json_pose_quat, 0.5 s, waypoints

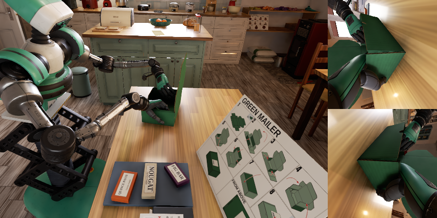R 577 -41 826, 65 -14 -75, 21 98 0, 18, tips 15 30 125, 21 63 126, 4 63 125, -12 62 122, -28 62 109. L 619 194 827, 66 -12 -74, 17 99 -1, 4, tips 13 -40 123, 21 -58 123, 5 -59 124, -13 -60 121, -27 -60 110. Base. Camera 570 -871 1400, 1 85 -52, 100 0 3
{"right": {"position": [0.577, -0.041, 0.826], "rotation": [0.355, 0.096, 0.929, -0.038], "gripper": 0.018, "thumb": [0.015, 0.030, 0.125], "index": [0.021, 0.063, 0.126], "middle": [0.004, 0.063, 0.125], "ring": [-0.012, 0.062, 0.122], "little": [-0.028, 0.062, 0.109]}, "left": {"position": [0.619, 0.194, 0.827], "rotation": [0.356, 0.079, 0.931, -0.034], "gripper": 0.004, "thumb": [0.013, -0.040, 0.123], "index": [0.021, -0.058, 0.123], "middle": [0.005, -0.059, 0.124], "ring": [-0.013, -0.060, 0.121], "little": [-0.027, -0.060, 0.110]}, "base": [0.000, 0.000, 0.000]}

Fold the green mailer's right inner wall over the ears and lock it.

{"right": {"position": [0.580, -0.047, 0.804], "rotation": [0.365, 0.092, 0.926, -0.038], "middle": [0.004, 0.064, 0.125], "ring": [-0.012, 0.064, 0.122], "little": [-0.028, 0.066, 0.109]}, "left": {"position": [0.622, 0.192, 0.819], "rotation": [0.363, 0.082, 0.927, -0.039], "gripper": 0.000, "thumb": [0.018, -0.069, 0.109], "index": [0.020, -0.048, 0.119], "middle": [0.004, -0.053, 0.121], "ring": [-0.012, -0.057, 0.120], "little": [-0.027, -0.059, 0.109]}}
